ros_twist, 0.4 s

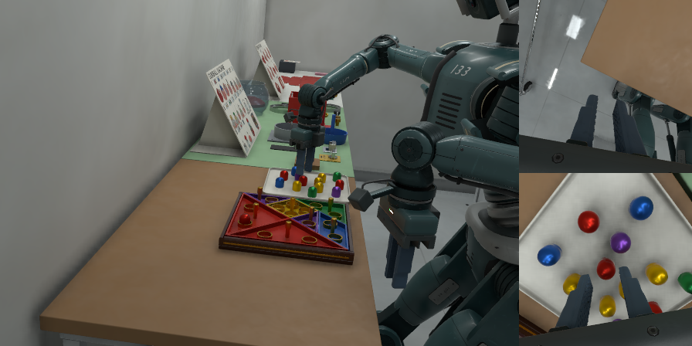R 403 -306 53, 0 0 -100, -52 -85 0, 33. L 244 395 122, 0 0 -100, 24 -97 0, 20. Base. Camera 401 1148 517, 8 -94 -32, -99 -11 8

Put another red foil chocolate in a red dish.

right_twist: {linear: {x: -0.001, y: -0.004, z: -0.045}, angular: {x: 0.00, y: 0.00, z: 0.00}}
right_gripper: {position: 0.030}
left_twist: {linear: {x: 0.000, y: 0.000, z: 0.000}, angular: {x: 0.00, y: 0.00, z: 0.00}}
left_gripper: {position: 0.020}
cmd_vel: {linear: {x: 0.000, y: 0.000}, angular: {z: 0.000}}
